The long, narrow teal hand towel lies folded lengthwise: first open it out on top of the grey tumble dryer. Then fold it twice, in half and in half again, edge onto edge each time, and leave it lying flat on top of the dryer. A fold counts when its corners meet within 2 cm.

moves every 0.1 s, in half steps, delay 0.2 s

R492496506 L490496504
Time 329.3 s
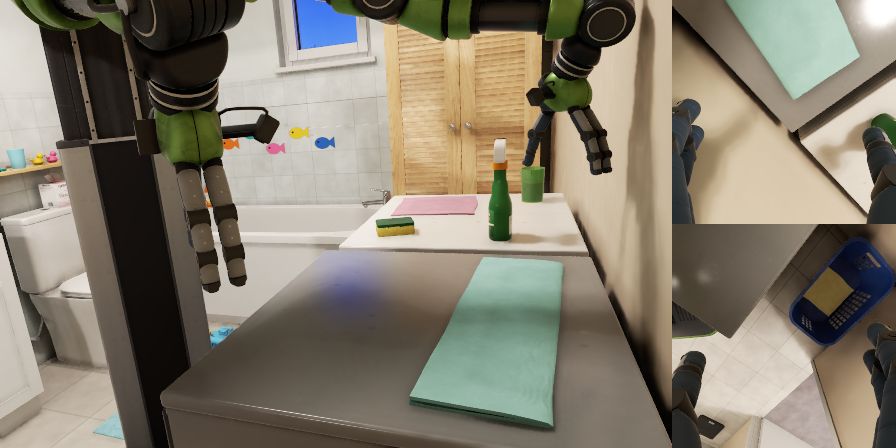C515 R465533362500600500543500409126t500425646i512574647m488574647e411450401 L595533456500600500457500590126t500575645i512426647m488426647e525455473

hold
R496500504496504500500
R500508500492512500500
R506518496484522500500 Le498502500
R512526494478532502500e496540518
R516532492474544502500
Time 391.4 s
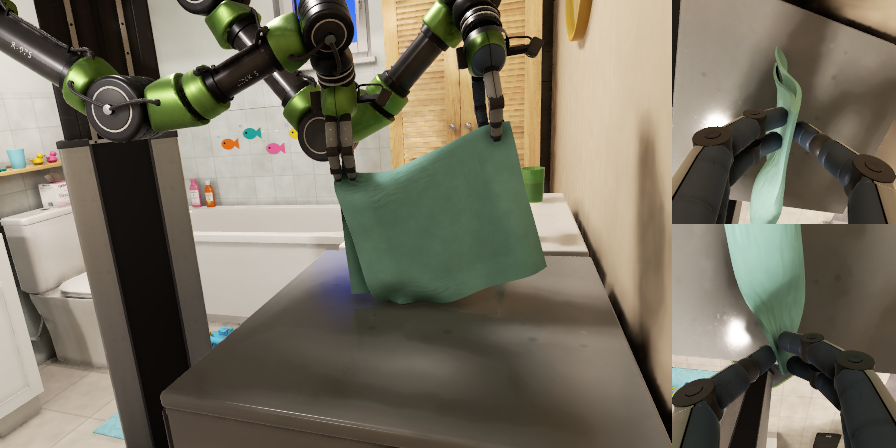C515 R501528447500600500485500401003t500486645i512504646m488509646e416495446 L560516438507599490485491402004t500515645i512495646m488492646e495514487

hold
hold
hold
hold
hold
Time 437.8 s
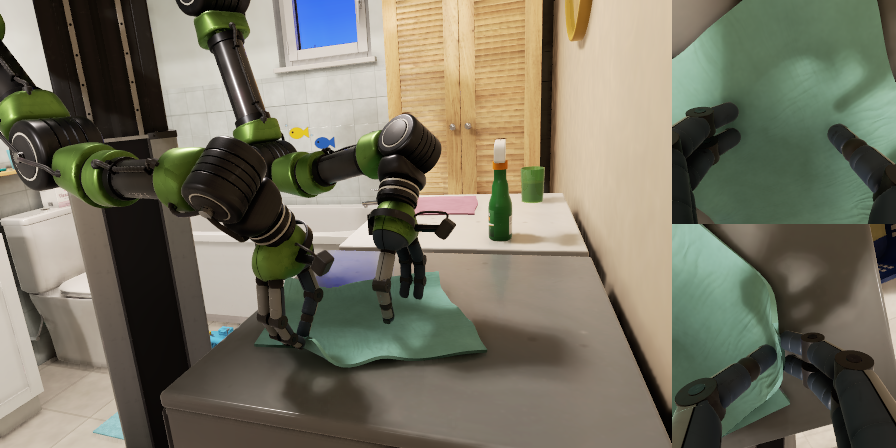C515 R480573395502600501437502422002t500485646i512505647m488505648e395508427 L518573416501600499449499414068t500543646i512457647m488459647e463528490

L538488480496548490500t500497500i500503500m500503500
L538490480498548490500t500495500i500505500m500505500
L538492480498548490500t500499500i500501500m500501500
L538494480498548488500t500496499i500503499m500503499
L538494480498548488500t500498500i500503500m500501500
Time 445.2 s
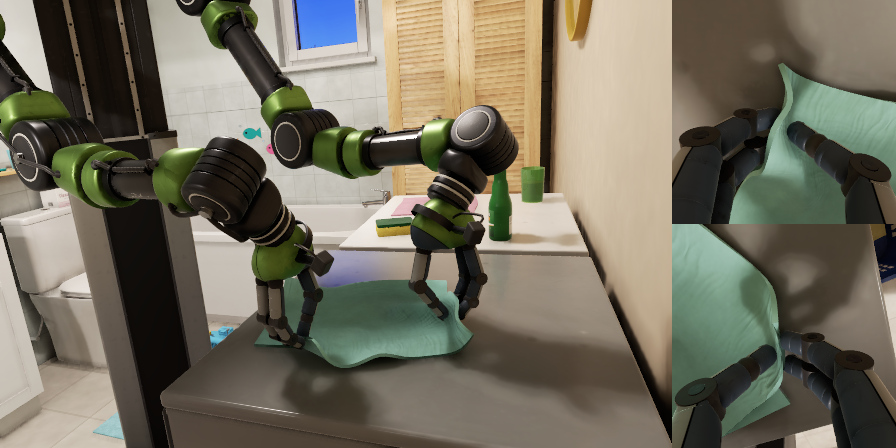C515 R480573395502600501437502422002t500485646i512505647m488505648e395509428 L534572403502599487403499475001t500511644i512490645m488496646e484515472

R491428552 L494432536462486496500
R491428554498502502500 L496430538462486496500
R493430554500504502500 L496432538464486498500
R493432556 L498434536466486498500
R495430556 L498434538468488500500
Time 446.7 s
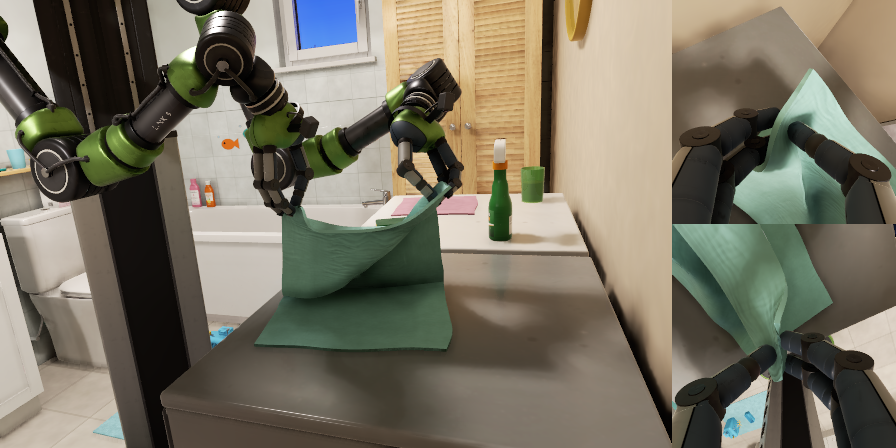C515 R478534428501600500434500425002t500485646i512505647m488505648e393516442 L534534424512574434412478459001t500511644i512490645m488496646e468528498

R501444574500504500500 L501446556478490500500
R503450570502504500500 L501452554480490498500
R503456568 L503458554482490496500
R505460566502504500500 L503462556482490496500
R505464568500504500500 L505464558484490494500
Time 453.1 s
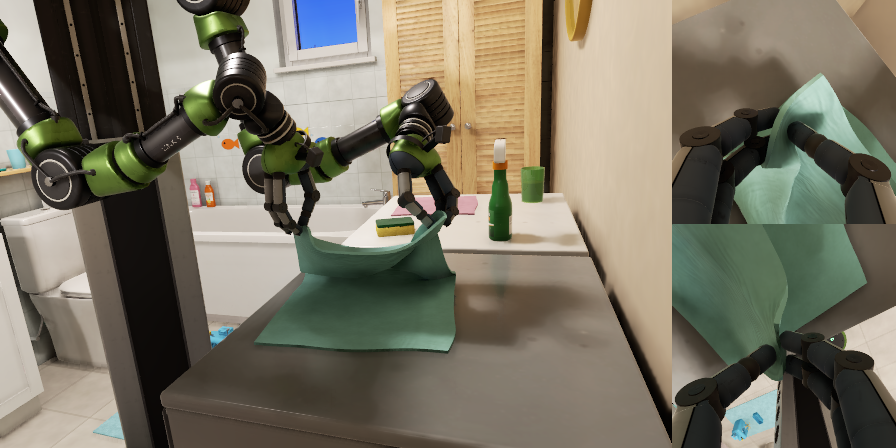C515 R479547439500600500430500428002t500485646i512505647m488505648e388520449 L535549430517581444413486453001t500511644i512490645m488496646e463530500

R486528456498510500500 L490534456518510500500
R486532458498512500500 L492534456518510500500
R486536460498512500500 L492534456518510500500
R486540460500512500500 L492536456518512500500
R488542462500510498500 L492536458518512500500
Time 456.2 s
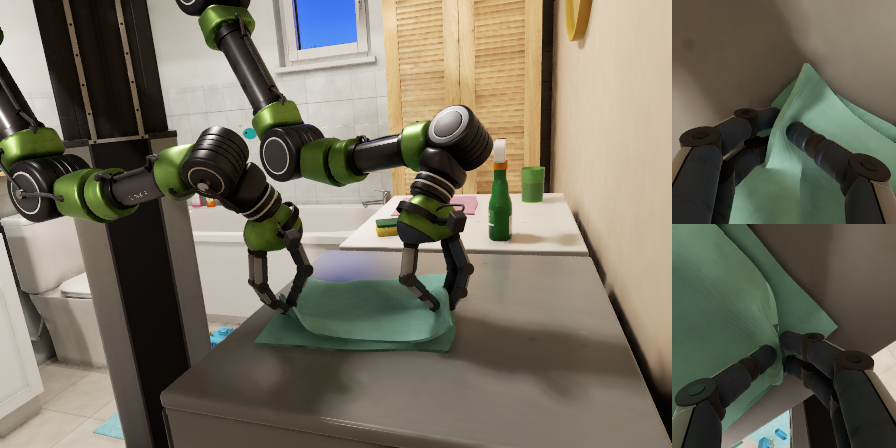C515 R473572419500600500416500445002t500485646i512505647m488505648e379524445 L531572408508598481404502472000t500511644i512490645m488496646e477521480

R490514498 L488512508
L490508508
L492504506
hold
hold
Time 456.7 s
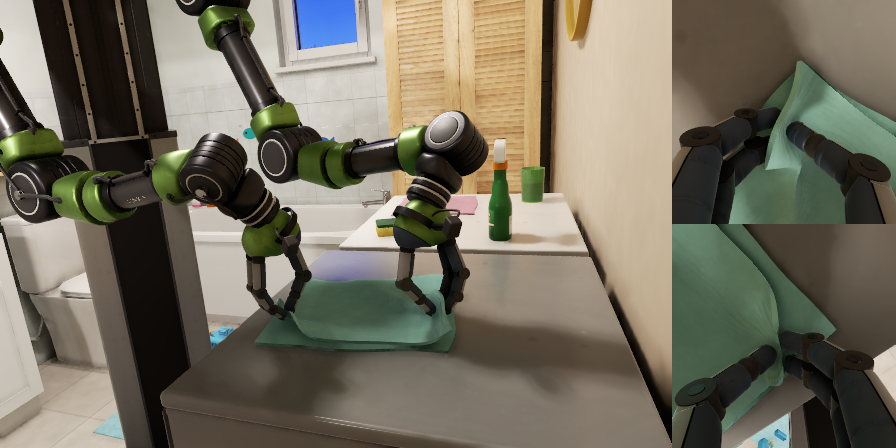C515 R472574419500600500417500445002t500485646i512505647m488505648e378524445 L530574410508598481404502472000t500511644i512490645m488496646e476522481

hold
Rt500506498i500497498m500495497 Lt500500499i500499501m500501499
Rt500493500i500513501m500511500 Lt500511502i500488502m500487501
Rt500478500i500528500m500523499 Lt500524502i500476502m500475501
Rt500473500i500533500m500528500 Lt500527502i500475501m500470501
Li500481500m500477500
Rm500518499 Lm500486499
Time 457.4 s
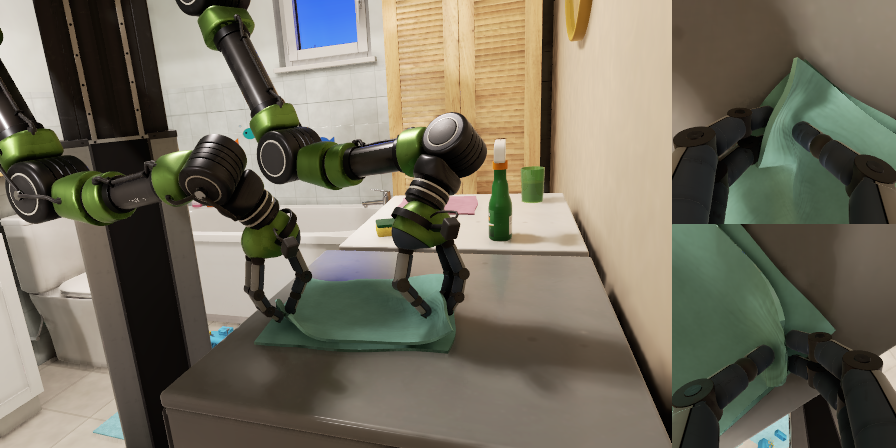C515 R472574419500600500416500445017t500479646i512515648m488513648e378524445 L530574410508598481404502472019t500520645i512481647m488486647e475522481

Ri500506499 Lm500493499
hold
hold
hold
R496494498 L504494498500498500500
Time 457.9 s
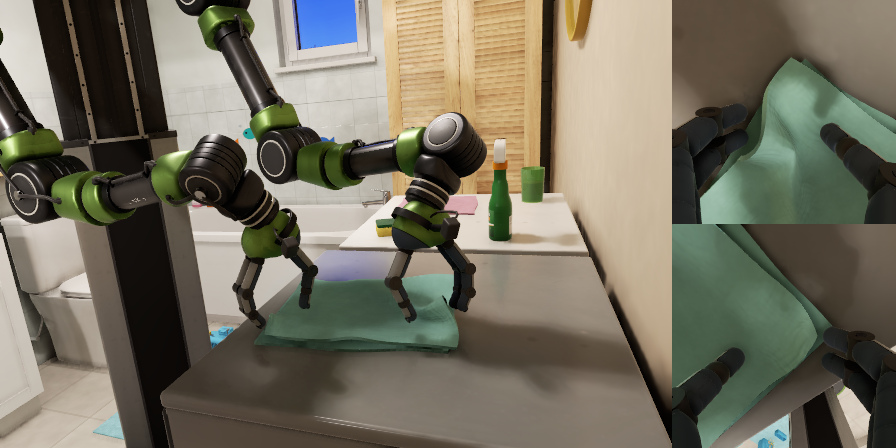C515 R472574419500600500416500445064t500459646i512540647m488539647e378524445 L530574410508598481404502472059t500539646i512462647m488463647e475522481

R492482496 L516488496500494500500
R490470496 L526480496500488502500
R490458496500498500500 L528470498500480504500
R492452498500494500500 L526462500500472506500
R494450500500488500500 L520454500504466508500
R496452502500482500500 L514454502508460512500
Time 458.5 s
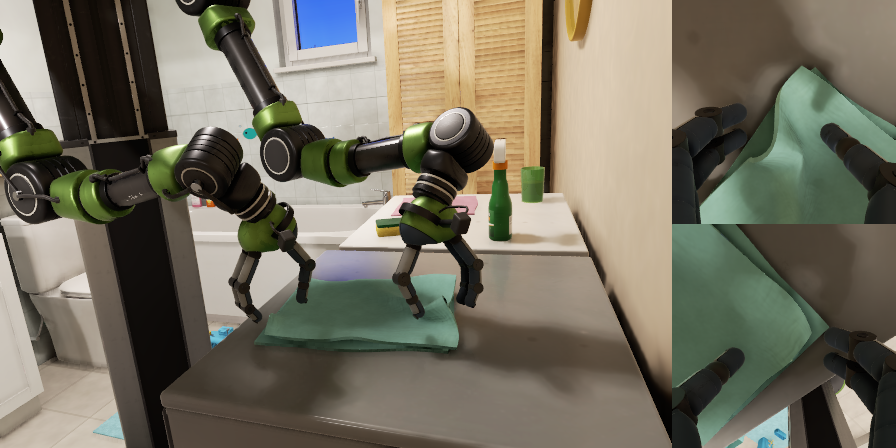C515 R471571418501600500417500445064t500458646i512540647m488540647e378524445 L533572409508598481406501467060t500539646i512462647m488462647e478521480

R498458504500478500500 L510456502512458512500
R500462506500476500500 L506458502514456512500
R500468506500474500500 L504458500516456512500
R500470508500472500500 L502460498516456512500
R502472508500470500500 L500462498516456510500
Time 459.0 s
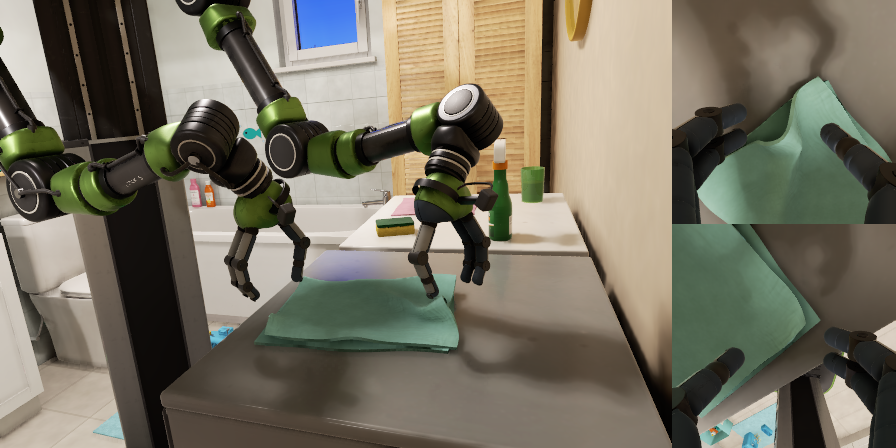C515 R471562418501600500423500436064t500458646i512540647m488540647e380523444 L536564409505599489417498444060t500539646i512462647m488462647e480519479

R500478508500476500500 L500468500514464508500
R500486506500484500500
L498488500
hold
hold
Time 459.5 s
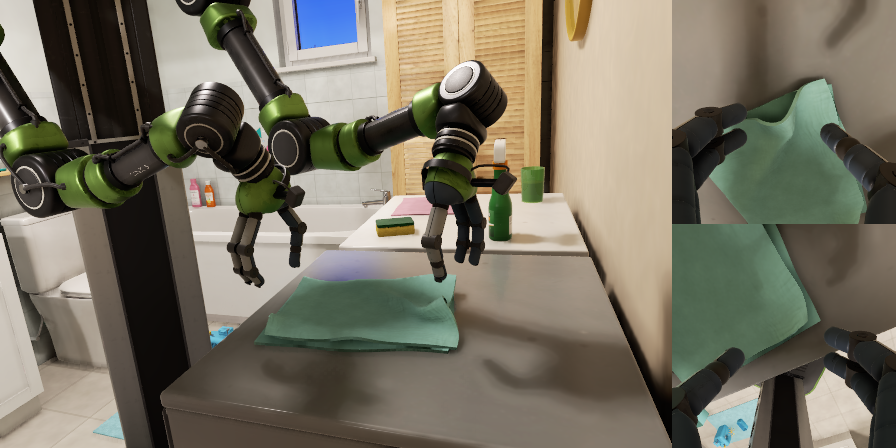C515 R471557420501600500435500424064t500458646i512540647m488540647e383521442 L537557409500600500435500424060t500539646i512462647m488462647e482518477

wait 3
R496500500
L496498504
hold
R496498500
L498498502
hold
R498498500
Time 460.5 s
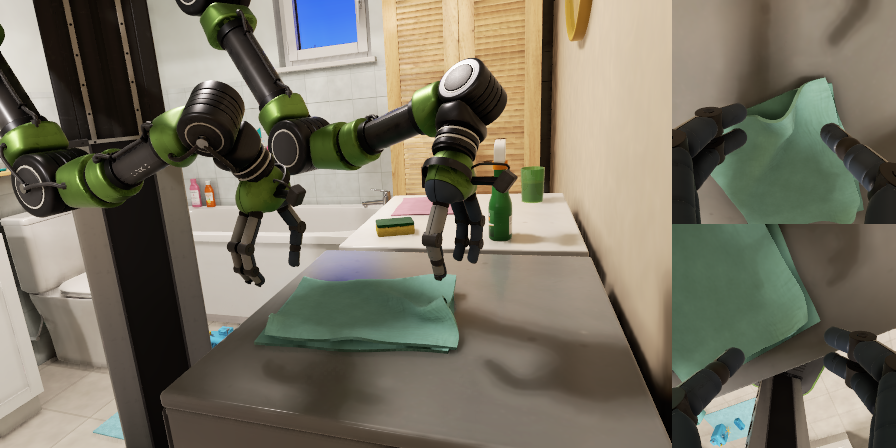C515 R471557420501600500436500423064t500458646i512540647m488540647e383521442 L537557410500600500436500423060t500539646i512462647m488462647e482518477

hold
R500502502500504500500 L496502502500492500500t500508500i500492500m500492500
R504508504500510500500 L492506504500476500500t500513500i500487500m500487500
R508514508500518500500 L490514506500464500500
R512518510500522500500 L488516506500454500500m500493500
R512522510500524500500 L486522508500452500500
R514524508500524500500 L486524506500450500500
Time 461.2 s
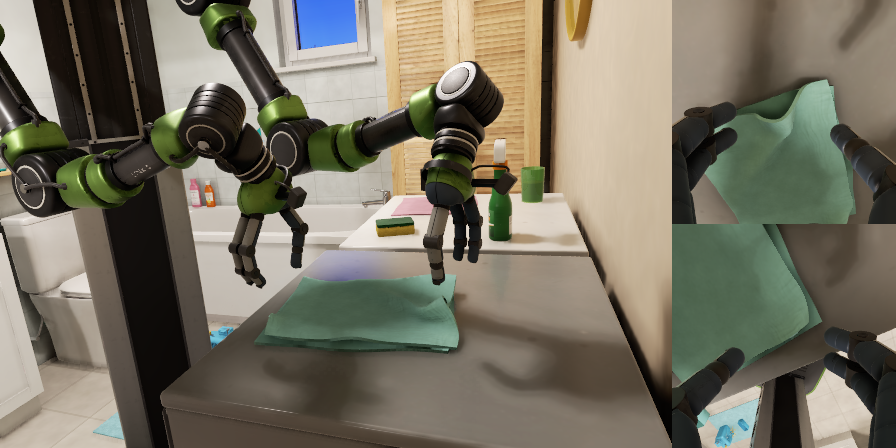C515 R472558420500600500433500426064t500458646i512540647m488540647e383521443 L536558410500600500443500418080t500549646i512452647m488452647e480519478

R512530508500524500500 L486530508500452500500
R514534510500524500500 L488532508500452500500
R512542510500522500500 L488540508500456498500
R508550508500518500500 L490548506500462498500
R504554504500514500500 L492554504500472498500
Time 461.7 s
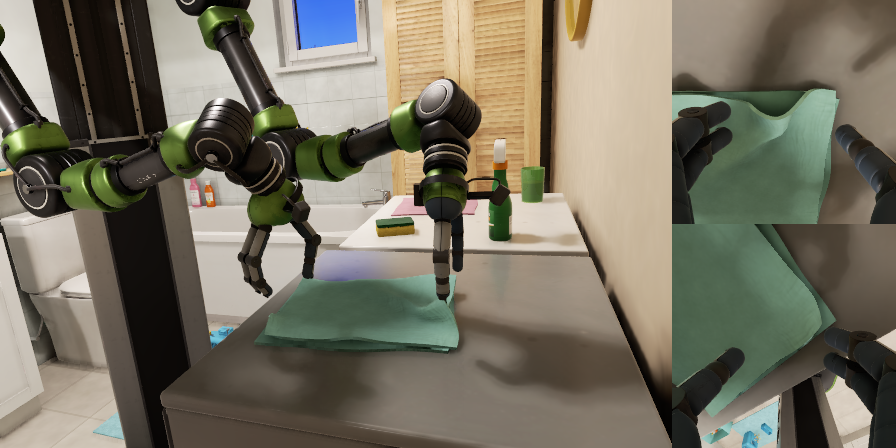C515 R475563421500600500422500438064t500458646i512540647m488540647e383522444 L534563411499600500472500404085t500552646i512449647m488450647e474523482

R500554502 L494554504
R500548502 L496548502
R498540502 L496540502
R498534502 L496534502
R498528502 L498528502
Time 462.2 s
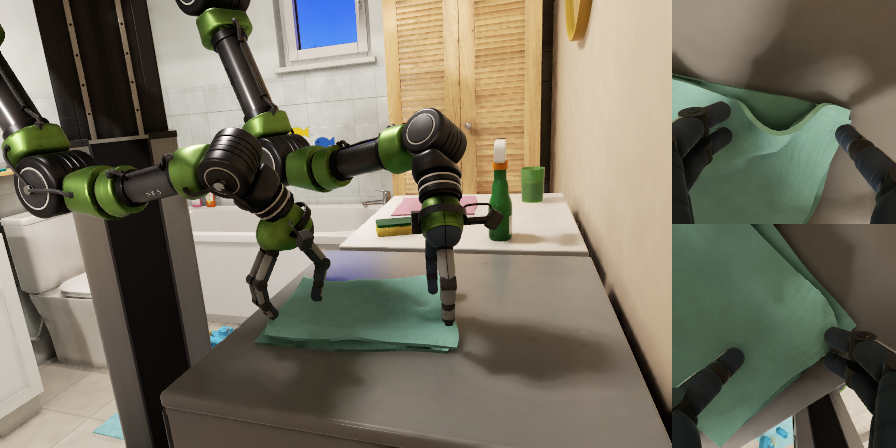C515 R477574422499600500416500445064t500458646i512540647m488540647e382522445 L533573412500600500491500400085t500552646i512449647m488450647e470525485

R496522502 L498520502
L498512500
hold
R498502500 Lt500497500i500503500m500503500
Lt500494500i500505500m500506500
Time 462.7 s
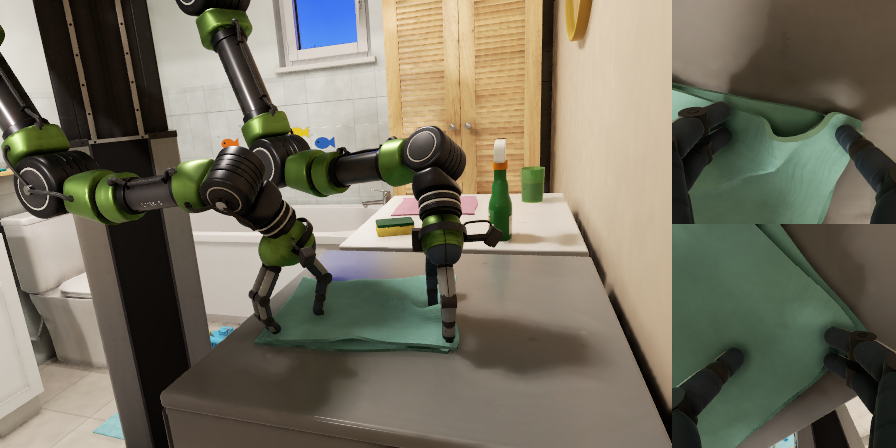C515 R477579422500600500416500445065t500458646i512540647m488540647e382522445 L533579412500600500491500400085t500552646i512449647m488450647e469526486

Lt500494500i500506500
Rm500501500
Lt500497500i500504500m500505500
hold
hold
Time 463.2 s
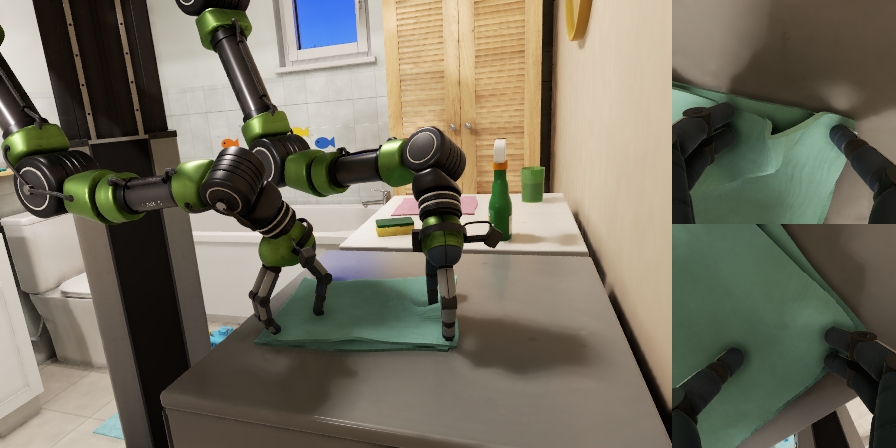C515 R477579422500600500416500445065t500459646i512541646m488540647e382522445 L533579412500600501491501400075t500546646i512454647m488454646e469526485

hold
R492502496t500492500i500508500m500508500 L496500494t500501500i500501500m500501500
R486502494t500490500i500509500m500510500 L496500488t500505500i500495501m500496501
R486502494t500490500i500510500m500510500 Lt500511500i500490500m500490500
Rt500492499i500508500m500507500 L496500492t500512500i500489500m500489500
Rm500503500 Lt500511499i500490499m500490499
Rt500498500i500502500m500499500 Lt500508499i500492499m500492500
Rt500505500i500496500m500496500 Li500493499
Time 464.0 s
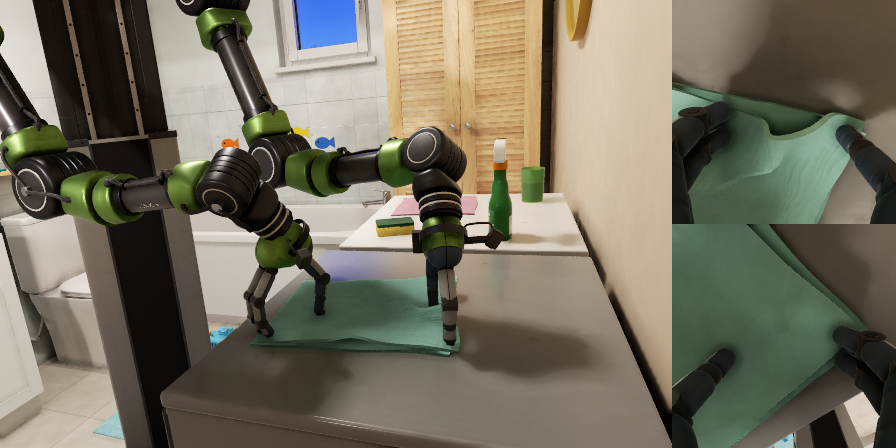C515 R476579421500600500416500445081t500450645i512548647m488550647e381523445 L533579410500600501491501400090t500554646i512448647m488447647e470525485

Rt500509500i500493500m500493500 Lt500502500m500496500
R496500500 Lt500498500
Rt500507500i500493500m500495500 Lt500496501i500503501m500501501
Rm500496500 Lt500493501i500507501m500505501
Ri500495500 Lt500493501i500508501m500507501
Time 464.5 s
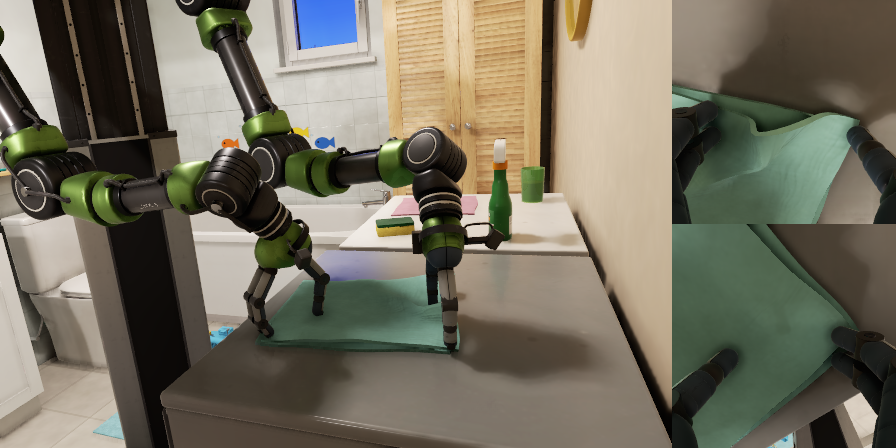C515 R476579422500600500416500445073t500454645i512545646m488545647e381523445 L533579410500600501491501400104t500561645i512440646m488440647e470525484

Lt500494501
Lt500496500i500505500m500506500
Lm500504500
Lt500500499m500503500
Lt500500499
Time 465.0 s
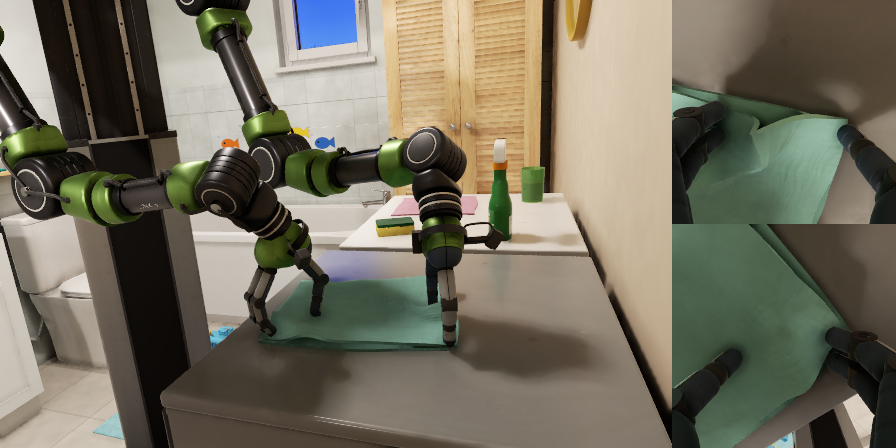C515 R475579422500600500416500445067t500457645i512541646m488542647e381523445 L533579411500600501491501400090t500553646i512446647m488445647e470525485

hold
R498486500i500499500 L498486500i500502500
R498468500 L498466500m500503500
R498450500 L498448498
R498438500t500499500i500501500 L498438500t500506500i500495500m500496500
R498434500t500493500i500507500m500506500 L498434500i500494500
R498434500 L498434502
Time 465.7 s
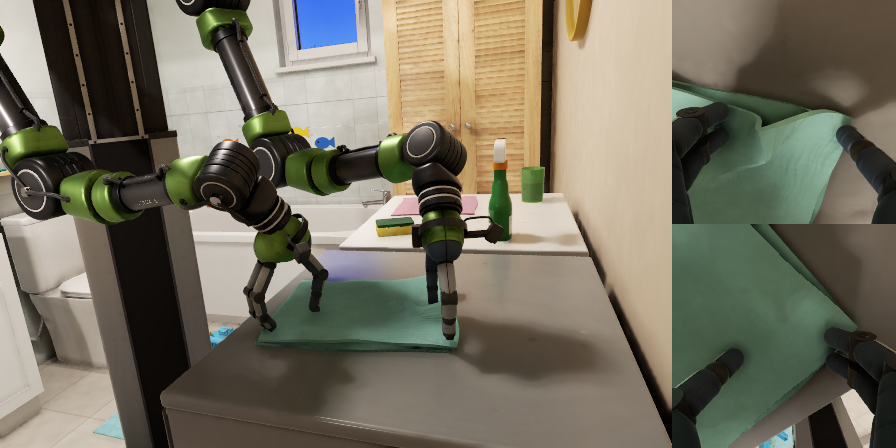C515 R476576421500600500416500445065t500458645i512540646m488542647e381523445 L533576410500600501491501400087t500552645i512448647m488448647e470525485

R498448500i500506500m500505500 L498446500
hold
L498484500
R496494502
hold
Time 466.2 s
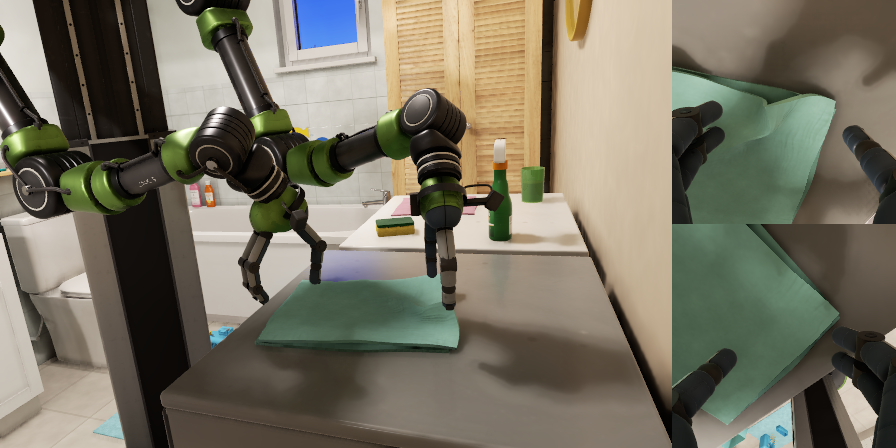C515 R476565421500600500416500445078t500452645i512547646m488547647e382522445 L533565410500600500491500400098t500558645i512443647m488443647e471525484

R496498502
Rt500503500i500498500m500498500 L498498502t500498500i500502500m500501500
R502494516500488500500t500506500i500495500m500495500 L502490520500502500500t500490500i500510500m500509500
R508486538500474500500 L508478546500504500500t500488500i500512500m500511500
R515480562498460500500t500504500i500495500m500495500 L515468570500508500500t500488500i500512500m500511500
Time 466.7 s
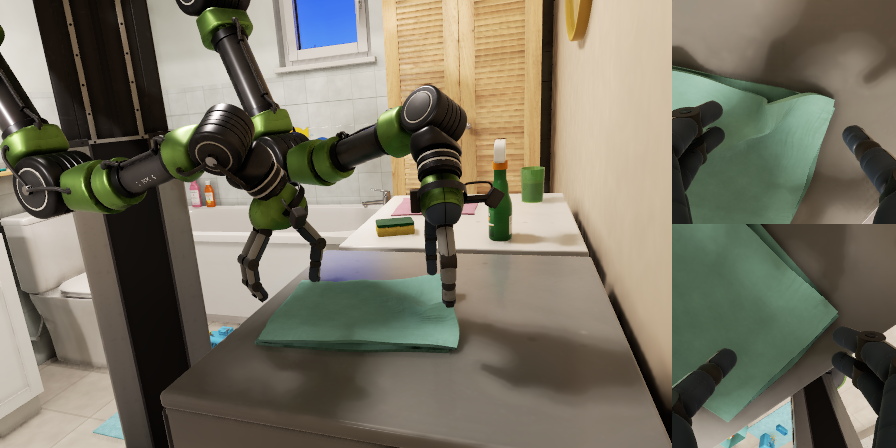C515 R475564421500600500416500445076t500453645i512546646m488547647e382522445 L533564410500600500491500400097t500557645i512444647m488443647e471525484

R519480578498454498500t500503500m500498500 L517464584498508500500t500495500i500505500m500510500
R519482586500452498500t500501500i500499500 L517470590498510502500t500495500i500505500m500504500
R519488590502450500500i500499500m500499500 L513478592500510502500t500496500i500504500m500505500
R517492594504450498500 L511488592500512500500i500503500m500501500
R517498598506450498500 L509494590500512500500t500499500i500501500
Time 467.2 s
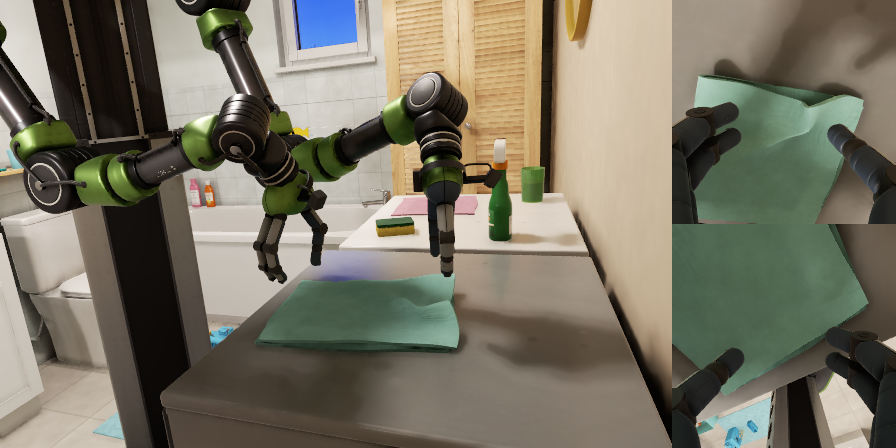C515 R479561435500600499436500423066t500458645i512541646m488542647e387520448 L537559426499600499485499401069t500543645i512457647m488457647e470526490

R515502602510452494500m500499500 L509500590500512500500t500499500i500501500m500501500
R515504604516454492500 L507502588502512500500
R513510604520456490500 L505508586502512500500
R511512604524458488500 L501514584502512500500i500501500
R507512582520468490500 L499512566
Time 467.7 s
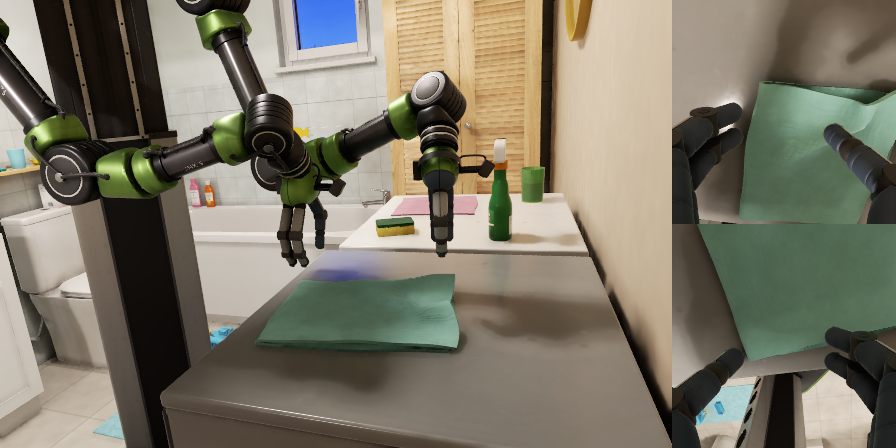C515 R483562453502600505462506408065t500458645i512541646m488541647e390519451 L539559441499600499478499402066t500542645i512459647m488459647e469528495

R503506552 L498508540500506500500
R500502524506492496500 L498502518
R498500508
hold
hold
